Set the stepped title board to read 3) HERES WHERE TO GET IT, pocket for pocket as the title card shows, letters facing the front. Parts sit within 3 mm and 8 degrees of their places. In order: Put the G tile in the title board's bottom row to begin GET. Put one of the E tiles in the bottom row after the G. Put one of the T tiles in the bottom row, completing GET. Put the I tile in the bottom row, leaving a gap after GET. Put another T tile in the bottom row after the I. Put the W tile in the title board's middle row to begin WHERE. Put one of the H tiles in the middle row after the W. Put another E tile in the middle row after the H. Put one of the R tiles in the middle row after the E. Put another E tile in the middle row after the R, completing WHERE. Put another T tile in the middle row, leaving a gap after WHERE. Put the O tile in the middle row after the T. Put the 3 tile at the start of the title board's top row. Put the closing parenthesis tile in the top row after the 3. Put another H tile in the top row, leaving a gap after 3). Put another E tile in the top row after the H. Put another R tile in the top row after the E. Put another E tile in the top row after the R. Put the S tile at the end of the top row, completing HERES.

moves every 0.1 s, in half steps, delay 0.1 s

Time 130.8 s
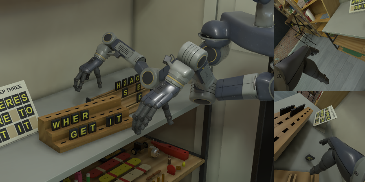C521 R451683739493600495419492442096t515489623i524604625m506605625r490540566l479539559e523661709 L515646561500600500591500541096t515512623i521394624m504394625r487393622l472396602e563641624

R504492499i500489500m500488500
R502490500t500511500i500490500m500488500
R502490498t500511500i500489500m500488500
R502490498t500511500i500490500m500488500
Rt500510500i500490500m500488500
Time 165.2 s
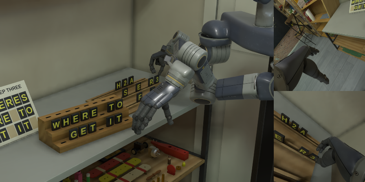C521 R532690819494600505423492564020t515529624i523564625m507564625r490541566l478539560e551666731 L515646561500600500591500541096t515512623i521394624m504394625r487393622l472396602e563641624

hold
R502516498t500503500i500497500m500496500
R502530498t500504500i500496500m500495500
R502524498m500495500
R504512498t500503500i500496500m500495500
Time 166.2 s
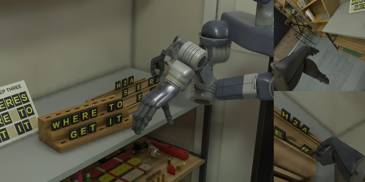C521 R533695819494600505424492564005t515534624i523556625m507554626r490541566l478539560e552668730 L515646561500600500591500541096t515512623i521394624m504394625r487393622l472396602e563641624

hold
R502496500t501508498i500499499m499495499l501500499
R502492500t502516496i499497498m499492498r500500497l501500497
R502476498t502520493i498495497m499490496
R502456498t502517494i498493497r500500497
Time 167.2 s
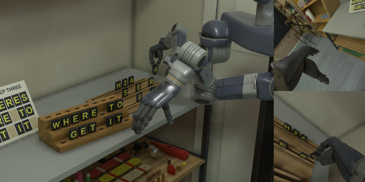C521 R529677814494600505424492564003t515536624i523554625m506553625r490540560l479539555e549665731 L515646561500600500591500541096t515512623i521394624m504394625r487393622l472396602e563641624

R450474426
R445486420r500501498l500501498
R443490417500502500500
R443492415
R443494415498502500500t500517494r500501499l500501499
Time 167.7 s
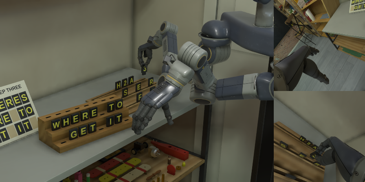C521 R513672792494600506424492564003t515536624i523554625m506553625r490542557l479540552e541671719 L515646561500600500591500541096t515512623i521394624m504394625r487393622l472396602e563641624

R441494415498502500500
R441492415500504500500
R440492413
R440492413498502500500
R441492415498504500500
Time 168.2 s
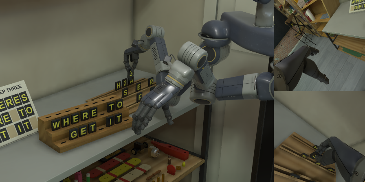C521 R496671768494600505426492566002t515536624i523554625m506553625r490543556l478541551e537678703 L515646561500600500591500541096t515512623i521394624m504394625r487393622l472396602e563641624

R443492415
R440492413500502500500
R440492413500502500500
R443494415500502500500
R443494415498504500500
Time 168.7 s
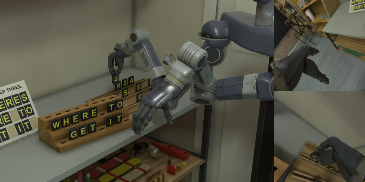C521 R479669744494600505428492568002t515536624i523554625m506553625r490543556l478541551e535680691 L515646561500600500591500541096t515512623i521394624m504394625r487393622l472396602e563641624

R440492413
R440490413500502500500
R441492415
R441492415500504502500
R441492415500504502500t500516495i499493497m499490495l500501500
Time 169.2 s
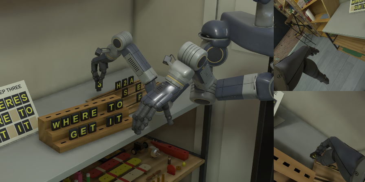C521 R461667720494600505430492571002t515536624i523554625m506553625r490543556l478541551e530677682 L515646561500600500591500541096t515512623i521394624m504394625r487393622l472396602e563641624

R442492413500502500500
R442492413500502500500
R443492415500504502500
R445492420
R448492424500502500500
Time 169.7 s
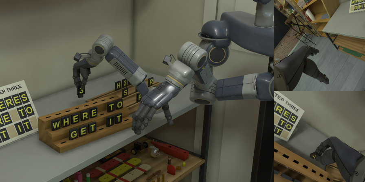C521 R444666697494600506432492573003t514535624i523554625m505553625r490543556l478542551e523671672 L515646561500600500591500541096t515512623i521394624m504394625r487393622l472396602e563641624

R453492430500502500500
R457492433
R460492437
R462494440
R465496446
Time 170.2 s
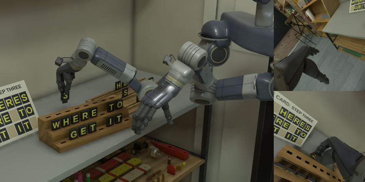C521 R431665678495600506433492574003t514535624i524554625m505553625r490543556l478542551e517660664 L515646561500600500591500541096t515512623i521394624m504394625r487393622l472396602e563641624

R467496450
R470498453
R472500455m500489494
R475504459
R479508464
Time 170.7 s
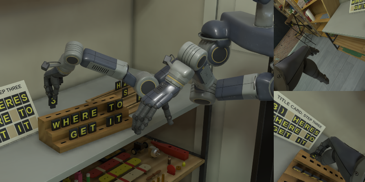C521 R421665665495600506433492574003t515535624i524554625m506553625r490543556l478542551e513649659 L515646561500600500591500541096t515512623i521394624m504394625r487393622l472396602e563641624

R487520475
R494528489
R499518496
hold
R504498499
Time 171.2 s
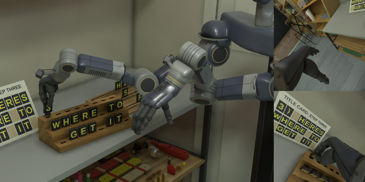C521 R418670660494600506433492574003t515535624i524553625m507553625r490543556l478542551e512646657 L515646561500600500591500541096t515512623i521394624m504394625r487393622l472396602e563641624

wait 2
R506502501
R506506503500498500500
R506508503
R504508501
R504508499
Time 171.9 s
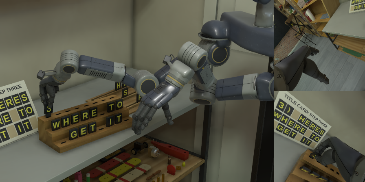C521 R418672661494600506432492573003t515535624i524553625m507553625r490543556l478542551e512648657 L515646561500600500591500541096t515512623i521394624m504394625r487393622l472396602e563641624

R504506499
R504506499
R504508499
R504508499
R504506499
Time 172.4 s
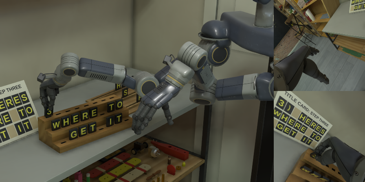C521 R418674661495600506432492573003t515535624i524553625m507553625r490543556l478542551e513649658 L515646561500600500591500541096t515512623i521394624m504394625r487393622l472396602e563641624

R504504499
R504502499
hold
hold
R504504499t500510497i499497499m499493496
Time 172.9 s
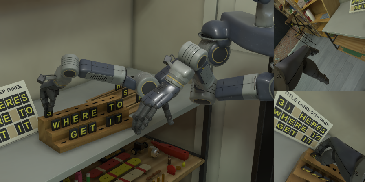C521 R418675661494600506432492573003t515535624i524553625m507553625r490543556l478542551e513650658 L515646561500600500591500541096t515512623i521394624m504394625r487393622l472396602e563641624

Rt500502500i500499500m500499500
R504502499t500499500i500501500m500501500
R504498501t500498500i500502500m500503500
R504496501t500497500i500504500m500504500
R504492499t500494500i500507500m500509500r500499501l500499501
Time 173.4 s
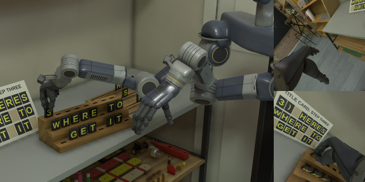C521 R418675661494600506432492573006t515533625i524555625m507554626r490543556l478542551e513650658 L515646561500600500591500541096t515512623i521394624m504394625r487393622l472396602e563641624

R504480499i500508500m500510500r500499504l500500503
R504468499t500498500m499507500l500499504
R511462509i500504500r500499507l501497504
R520464518l501498505
R530476526r500499505
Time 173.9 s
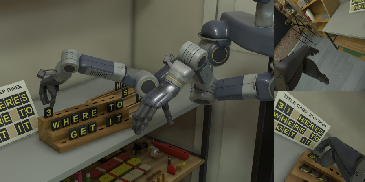C521 R419670662494600506432492573021t515528625i524564625m506565625r490541561l478540555e512648658 L515646561500600500591500541096t515512623i521394624m504394625r487393622l472396602e563641624

R534486532500498500500
R537494536l500500502
R539498539
R544502543
R546504544500498500500
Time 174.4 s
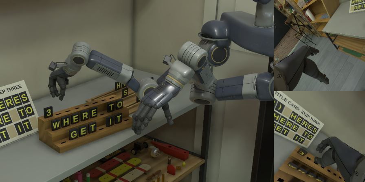C521 R428666671494600505431492572021t515529625i524565625m506565625r490540566l478539560e516658661 L515646561500600500591500541096t515512623i521394624m504394625r487393622l472396602e563641624

R546506546
R549506550502498500500
R553508554
R558508557500498498500
R560510561
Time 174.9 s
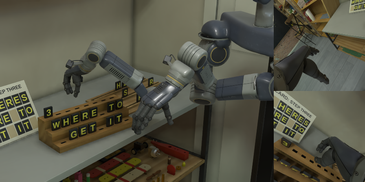C521 R441669685493600506430491571021t515529625i524565625m506565625r490540566l478539560e523669667 L515646561500600500591500541096t515512623i521394624m504394625r487393622l472396602e563641624

R565510564500498500500
R570510570500496500500
R572510573
R574512575500498498500
R576512577502498500500
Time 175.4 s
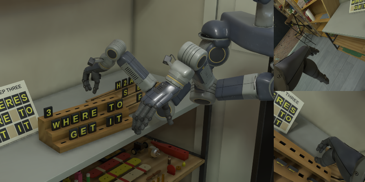C521 R459672704494600505428492569021t515529625i524565625m506565625r490540566l478539560e533680674 L515646561500600500591500541096t515512623i521394624m504394625r487393622l472396602e563641624

R577512579502498500500
R575512577500496500500
R575512577
R577512579500498498500
R577512579500498498500
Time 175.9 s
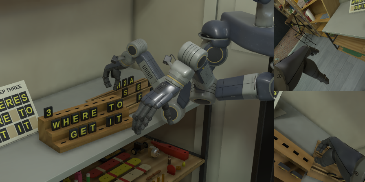C521 R479676726493600505426492567021t515529625i524565625m506565625r490540566l478539560e544687681 L515646561500600500591500541096t515512623i521394624m504394625r487393622l472396602e563641624

R576512577500496500500
R576512577
R575512577500498500500
R575512577500498500500
R576512577500498500500
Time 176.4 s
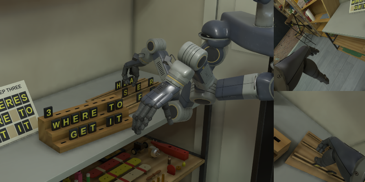C521 R500680748494600505424492565021t515529625i524565625m506565625r490540566l478539560e549689688 L515646561500600500591500541096t515512623i521394624m504394625r487393622l472396602e563641624

R576512577
R574514575
R567518568
R556520557502500500500
R539528539
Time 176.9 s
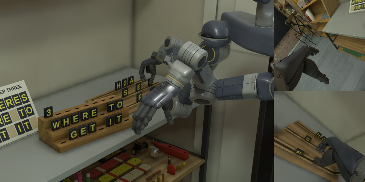C521 R520684769494600504424492564021t515529625i524565625m506565625r490540566l478539560e550687697 L515646561500600500591500541096t515512623i521394624m504394625r487393622l472396602e563641624

R523532521
R511520507
hold
hold
R502514500t500506500i500496500m500495500
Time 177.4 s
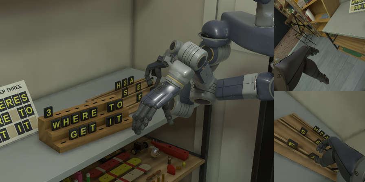C521 R525690775494600505424492564021t515529625i524565625m506565625r490540566l478539560e552688698 L515646561500600500591500541096t515512623i521394624m504394625r487393622l472396602e563641624

R502528500t500507500
R502524500i500496500m500494500
R502512500t500506499i500495500m500494499
Rt500506499m500494499
Rt500505500i500495500m500495500
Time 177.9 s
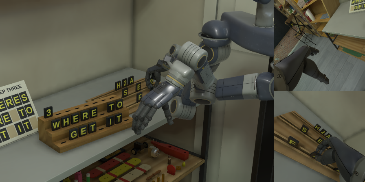C521 R525695775494600505424492564008t515536625i524560625m506558625r490540566l478539560e555689696 L515646561500600500591500541096t515512623i521394624m504394625r487393622l472396602e563641624

Rt500499500i500495500m500501500
R502500500t500505498i500498499m500498499
Rt501512495i499496498m500495497r500500498l501500498
Rt502519493i498495497m499492496r500500497
R502498498i498493498m499491496l501500497
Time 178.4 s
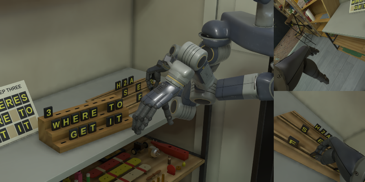C521 R525695775494600505424492564004t515537624i524557625m506557625r490540566l479539559e555689696 L515646561500600500591500541096t515512623i521394624m504394625r487393622l472396602e563641624

R502492498i498493497r500500497l501500497
R504476499t502516494i499492497r500500497
R502456500l500500498
R497438494r500500497l500500498
R490426485
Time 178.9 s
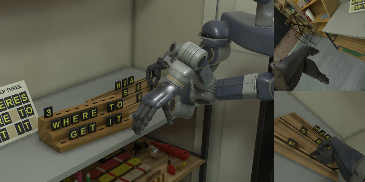C521 R525690775494600505424492564003t515538624i524557625m506556625r491540561l479539555e553688698 L515646561500600500591500541096t515512623i521394624m504394625r487393622l472396602e563641624

R471428465r500500497l500501498
R453436446
R441454431
R434470426r499501499l500501498
R432482424500502500500
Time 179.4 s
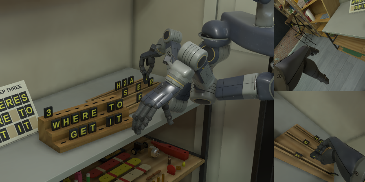C521 R515673764494600505424492564003t515538624i524557625m506556625r491540558l479540553e545684700 L515646561500600500591500541096t515512623i521394624m504394625r487393622l472396602e563641624

R431486422500504500500
R431488422498504500500r500501499l500501499
R431488422
R431488422500502500500
R431488422500504500500r500502499
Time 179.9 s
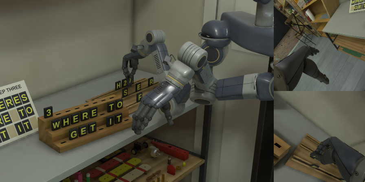C521 R495669742494600505426493566003t515538624i524557625m506556625r490541556l478542551e541684690 L515646561500600500591500541096t515512623i521394624m504394625r487393622l472396602e563641624

R431486422500504502500
R431486422500504502500
R431486422500504500500
R431488422500504500500
R431488422
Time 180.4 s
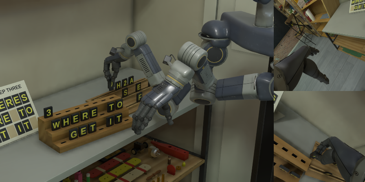C521 R475666721495600506428492569003t515538624i524557625m506556625r490543556l478542551e535681681 L515646561500600500591500541096t515512623i521394624m504394625r487393622l472396602e563641624

R433488422500504502500
R433486422
R434486424500504500500
R438488429
R443490435500502502500
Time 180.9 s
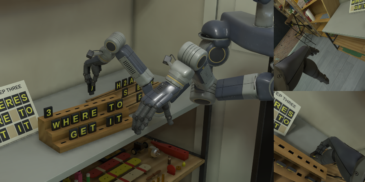C521 R455663699495600506431492572003t515538624i524557625m506556625r490543556l478542551e526673673 L515646561500600500591500541096t515512623i521394624m504394625r487393622l472396602e563641624

R446490438500502502500
R450490440500504502500
R452490444
R455492445
R457498449
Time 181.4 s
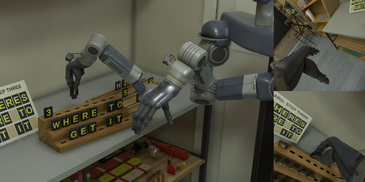C521 R439661682495600506433492574003t515538624i524557625m506556625r490543556l478542551e519664665 L515646561500600500591500541096t515512623i521394624m504394625r487393622l472396602e563641624

R459502451
R462512455498500500500
R467524462
R481536474
R494538489
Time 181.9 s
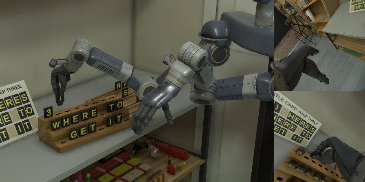C521 R428664670495600506433493574003t515538624i524557625m506556625r490543556l478542551e515655660 L515646561500600500591500541096t515512623i521394624m504394625r487393622l472396602e563641624

R502524498
hold
hold
R504498499
R504502501
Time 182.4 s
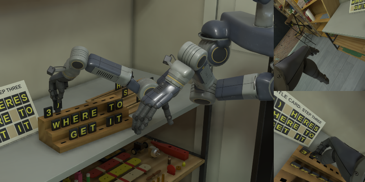C521 R426670668495600506433492574003t515538624i524557625m506556625r490543556l478542551e516657660 L515646561500600500591500541096t515512623i521394624m504394625r487393622l472396602e563641624

R504506501500498500500
R504508501
R504508501
R504508499
R504506499
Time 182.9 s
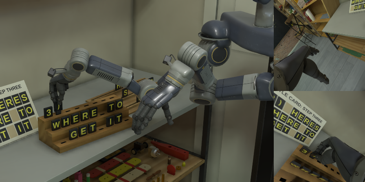C521 R427672669495600505433493573003t515538624i524557625m506556625r490543556l478542551e517658661 L515646561500600500591500541096t515512623i521394624m504394625r487393622l472396602e563641624

R504506499
R502508500t502515494m500491495
R502508500
R504508499
R504504499
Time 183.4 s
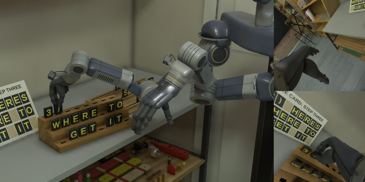C521 R427675669495600506433492573003t515538624i524556625m507556625r490543556l478542551e517660661 L515646561500600500591500541096t515512623i521394624m504394625r487393622l472396602e563641624

hold
R504500499
hold
hold
Rt500508498i499496499m499496498
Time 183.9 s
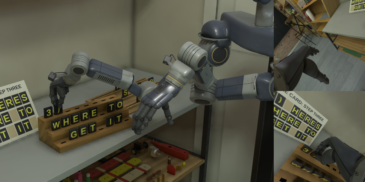C521 R427675668495600505433492573003t515538624i524556625m507556625r490543556l478542551e518660661 L515646561500600500591500541096t515512623i521394624m504394625r487393622l472396602e563641624

R502502500t499500500i500500501m500499500
R502500500t500498500i500502500m500501500
R504498499t500498500i500503500m500503500
R504496499t500497499i500504499m500504499
R502492500t500494500i500506500m500507500r500499502l500499501
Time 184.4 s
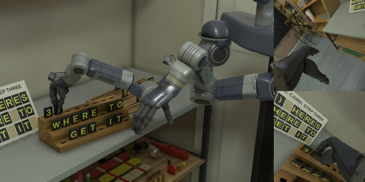C521 R427676668495600506433492573007t515536624i524558625m507557625r490543556l478542551e518660661 L515646561500600500591500541096t515512623i521394624m504394625r487393622l472396602e563641624

R502480500r500496503l501498505
R504470501r500499505l500499504
R510462515t500498500r500499504l501498504
R516460532i500501500m499501500r500501505l500499504
R527472551500498500500r500499505l501499504
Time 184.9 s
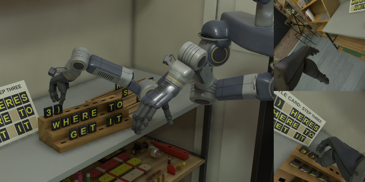C521 R427670670495600506433492573019t515530624i524564625m507564625r490541560l478540555e516658661 L515646561500600500591500541096t515512623i521394624m504394625r487393622l472396602e563641624

R535490568500496500500l500500503
R539504582r500500502
R542508587500496500500r500500501l500500501
R544510589
R544512589502496500500
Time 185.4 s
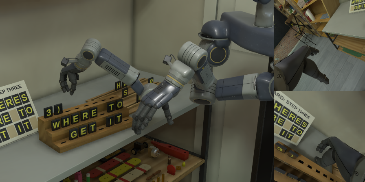C521 R436668690495600505431492572020t515529624i524565625m506565625r490540565l478539559e520666669 L515646561500600500591500541096t515512623i521394624m504394625r487393622l472396602e563641624

R542512591
R544512593500498500500
R544512591500496500500
R544514591
R544514591500498500500
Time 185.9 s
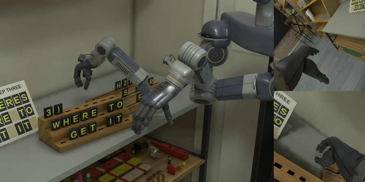C521 R448672715494600506428492569020t515529624i524565625m506565625r490540566l478539560e526674679 L515646561500600500591500541096t515512623i521394624m504394625r487393622l472396602e563641624

R544512591500496500500
R544512591
R544512591500498500500
R542512591500496500500
R544512591500496500500
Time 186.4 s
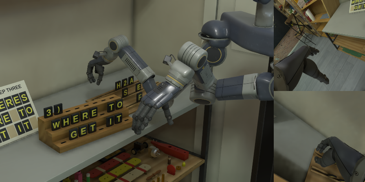C521 R459676741494600505426492567020t515529624i524565625m506565625r490540566l478539560e531677689 L515646561500600500591500541096t515512623i521394624m504394625r487393622l472396602e563641624

R544512591502496502500
R544512591
R544512591500498500500
R544512591500496500500
R542514589
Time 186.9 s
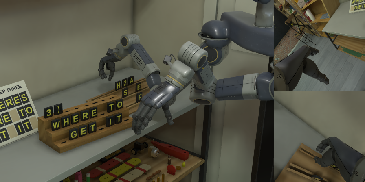C521 R471680767494600505424493565020t515529624i524565625m506565625r490540566l478539560e533676700 L515646561500600500591500541096t515512623i521394624m504394625r487393622l472396602e563641624

R542516587
R538516578
R533520564
R522526544
R513530523
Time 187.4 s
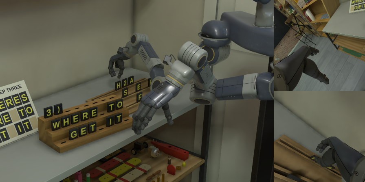C521 R481685790494600505423492563020t515529624i524565625m506565625r490540566l478539560e535671712 L515646561500600500591500541096t515512623i521394624m504394625r487393622l472396602e563641624

R507520507
hold
hold
hold
R502512498t500504500i500495500m500496500
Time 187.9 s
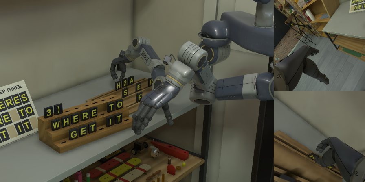C521 R482690793494600505423492564020t515529624i524565625m506565625r490540566l478539560e536672712 L515646561500600500591500541096t515512623i521394624m504394625r487393622l472396602e563641624

R502526498
R502524498i500495500m500496500
R502512500t500503500i500495500m500496500
R504504499t500503500i500495500m500496500
R504500499t500503500i500495500m500496500
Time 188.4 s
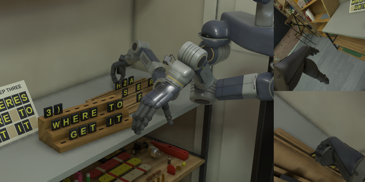C521 R482695793494600505423492563010t515534624i524558625m506559625r490540566l478539560e537674711 L515646561500600500591500541096t515512623i521394624m504394625r487393622l472396602e563641624

Rt500503500i500495500m500496500
Rt500499500i500499500m500496500
Rm500498500
Rt500507498i499496498m500498499
R502496498t501515496i498493498m500497498r500500497l501500497
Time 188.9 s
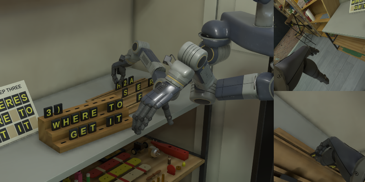C521 R482695793494600505423492564006t515533624i524555626m506555625r490540566l478539560e538674711 L515646561500600500591500541096t515512623i521394624m504394625r487393622l472396602e563641624

R502492498t502519494i498491497m500494497
R502476500t502517494m500493496r500500497
R501460496i497489496m499492496r500500497l501500497
R497450480
R489448459r500500497
